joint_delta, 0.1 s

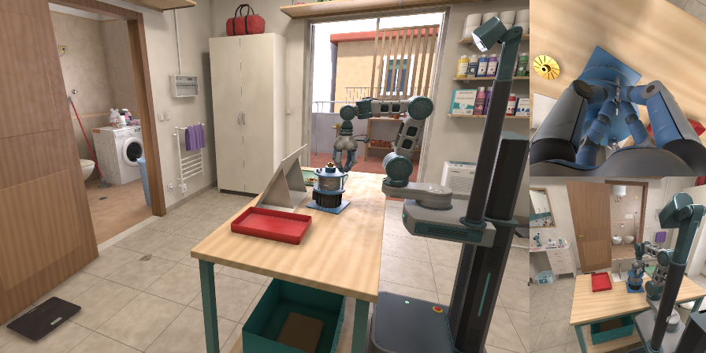R joints -4 -5 -20 121 0 79 -57, 455 49 207, 0 0 -100, 40 92 0, 11, tips 0 -16 157, 15 0 157, 0 14 157, -15 0 157. Torso joints 579. Base. Camera 291 1435 585, 36 -88 -29, -93 -38 -1

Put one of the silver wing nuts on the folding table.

R500500497472499531502489t500507497i488500494m500488493r512500494 B500500500
